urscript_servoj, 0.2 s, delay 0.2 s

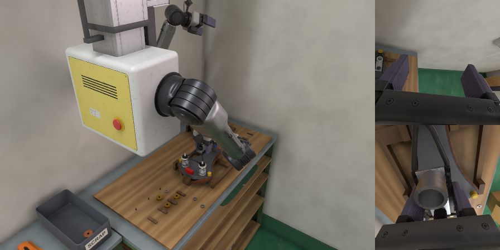R joints 37 10 -66 84 37 -91 61, 445 7 148, 0 0 -100, 1 -100 0, 49. L joints 59 13 -17 109 34 -90 43, 624 128 691, 82 -42 -39, -20 -85 49, 94. Torso joints 634. Base. Camera -518 -653 972, 68 53 -51, 61 -79 -1
servoj([0.6374, 0.1735, -1.1589, 1.4586, 0.6486, -1.5902, 1.0610]) # right
rq_move(122) # right
servoj([1.0309, 0.2212, -0.2944, 1.8975, 0.5898, -1.5746, 0.7515]) # left
rq_move(0) # left
set_torso([0.634])
set_base([0.000, 0.000, 0.0000])

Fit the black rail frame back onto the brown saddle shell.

servoj([0.6370, 0.1739, -1.1592, 1.4597, 0.6473, -1.5894, 1.0615]) # right
rq_move(92) # right
